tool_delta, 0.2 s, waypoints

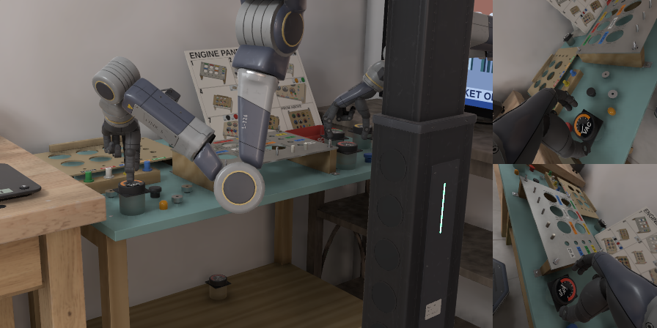R 262 410 1728, 0 100 0, -97 0 23, 70, tips 15 4 124, 24 89 125, 6 90 125, -10 40 66, -21 39 60. L -236 410 1379, 0 100 0, 12 0 -99, 70, tips 15 -4 124, 24 -89 125, 6 -89 125, -10 -40 67, -21 -39 60. Base. Camera 500, 0 27 96, 100 -1 0

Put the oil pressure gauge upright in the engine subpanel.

R500500508500500500493t500507500i500497500m500497500r500500499l500499499 L500500500500500500501t500500500i500501500m500501500r500499499l500500500 B500500500
